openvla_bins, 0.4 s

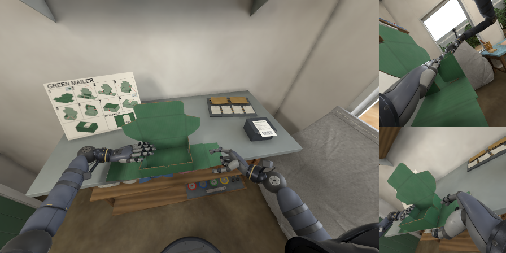R 102 146 580, -97 18 17, -1 -71 71, 74, tips 15 4 125, 23 92 127, 6 95 125, -10 40 66, -21 39 60. L -227 176 651, 61 54 58, -78 56 30, 27, tips 47 -106 75, 26 -144 97, 4 -153 102, -18 -145 98, -40 -124 84. Base. Camera 1427, 0 -71 -70

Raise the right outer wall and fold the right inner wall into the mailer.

128 155 119 129 178 187 127 128 135 128 128 119 128 128 115 128 128 128 128 128 128 128 128 128 128 128 128 128 86 129 128 128 128 128 128 128 128 128 128 128 128 128 128 128 128 128 128
